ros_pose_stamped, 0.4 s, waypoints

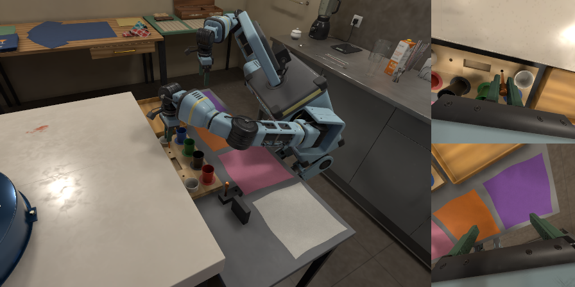R 419 -271 1007, 0 0 -100, 0 -100 0, 110. L 651 69 913, 10 3 -99, 23 -97 0, 15. Base. Camera 726 918 1604, -25 -72 -65, -96 27 7
right_pose: {position: {x: 0.4186, y: -0.2706, z: 1.0073}, orientation: {x: 1.000, y: 0.000, z: 0.000, w: 0.000}}
right_gripper: {position: 0.1100}
left_pose: {position: {x: 0.6513, y: 0.0686, z: 0.9130}, orientation: {x: -0.992, y: -0.115, z: -0.052, w: 0.008}}
left_gripper: {position: 0.0150}
base: {forward: 0.0000, left: 0.0000, turn_left: 0.000}

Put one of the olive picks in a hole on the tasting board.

right_pose: {position: {x: 0.4186, y: -0.2707, z: 1.0073}, orientation: {x: 1.000, y: 0.000, z: 0.000, w: 0.000}}
left_pose: {position: {x: 0.6514, y: 0.0685, z: 0.9052}, orientation: {x: -0.992, y: -0.116, z: -0.052, w: 0.007}}
left_gripper: {position: 0.0094}
base: {forward: 0.0001, left: -0.0001, turn_left: 0.000}
